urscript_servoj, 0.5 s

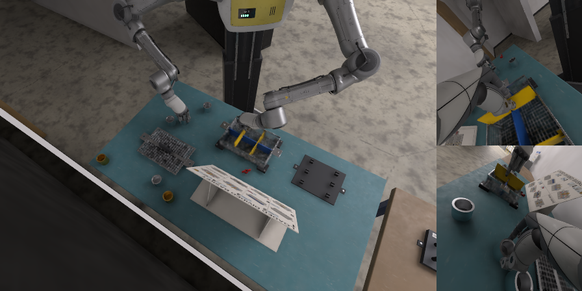R joints -32 61 -24 126 35 -29 -3, 292 -374 878, 0 -1 -100, 78 63 0, 26, tips 14 21 134, 16 77 135, 7 49 67, -11 46 60. L joints 61 27 -86 98 98 -48 -59, 432 -76 928, -5 -8 -100, 62 78 -10, 0, tips 18 -45 134, 18 -57 135, 7 -49 68, -11 -47 60. Torso joints 923. Base. Camera 1017 -243 1843, -49 3 -87, 11 99 -3
servoj([-0.5528, 1.0714, -0.4251, 2.1933, 0.6070, -0.5022, -0.0470]) # right
rq_move(191) # right
set_thumb([0.014, 0.021, 0.134]) # right
set_index([0.016, 0.077, 0.135]) # right
set_middle([0.007, 0.049, 0.067]) # right
set_ring([-0.011, 0.046, 0.060]) # right
servoj([1.0574, 0.4625, -1.4931, 1.7187, 1.7191, -0.8312, -1.0381]) # left
rq_move(255) # left
set_thumb([0.018, -0.045, 0.134]) # left
set_index([0.018, -0.057, 0.135]) # left
set_middle([0.007, -0.049, 0.068]) # left
set_ring([-0.011, -0.047, 0.060]) # left
set_torso([0.923])
set_base([0.000, 0.000, 0.0000])

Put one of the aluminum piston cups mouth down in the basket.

servoj([-0.5508, 1.0697, -0.4271, 2.1902, 0.6070, -0.5017, -0.0483]) # right
rq_move(229) # right
set_thumb([0.012, 0.038, 0.131]) # right
set_index([0.018, 0.060, 0.131]) # right
set_middle([0.007, 0.049, 0.068]) # right
set_ring([-0.011, 0.046, 0.061]) # right
servoj([1.0461, 0.4483, -1.5044, 1.6847, 1.7251, -0.8229, -1.0677]) # left
set_thumb([0.023, -0.077, 0.118]) # left
set_index([0.024, -0.026, 0.117]) # left
set_middle([0.007, -0.048, 0.068]) # left
set_torso([0.924])
set_base([0.000, 0.000, 0.0004])
